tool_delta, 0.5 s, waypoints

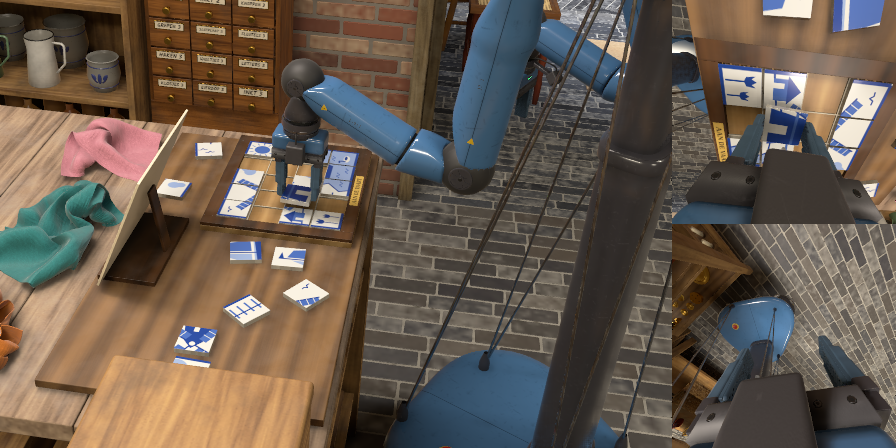R 430 922 1808, 0 100 0, 57 0 82, 94. L -24 917 1473, -1 100 0, -98 -1 21, 54. Base. Camera 983, 3 56 83, 100 -5 0

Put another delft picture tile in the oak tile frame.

R500500500 L485496506500499492490 B500500500
